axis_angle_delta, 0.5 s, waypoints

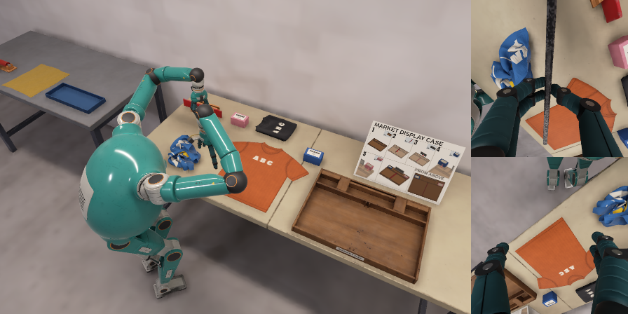R 338 -150 1095, 0 0 -100, 0 100 0, 126, tips 0 -75 146, 12 74 147, -12 74 147. L 461 236 1019, 0 0 -100, 100 -1 0, 2, tips 0 8 145, 12 -11 146, -12 -11 146. Base. Camera -45 -1181 2176, 32 63 -71, 89 -46 -1

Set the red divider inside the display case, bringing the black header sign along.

right position: 0.0 0.0 0.0
left position: 0.0 0.0 0.1; gripper: 0.0; thumb: 0.0 -2.2 -1.2; index: 0.0 2.1 -1.1; middle: 0.0 2.1 -1.1
base: -0.8 0.8 3.6
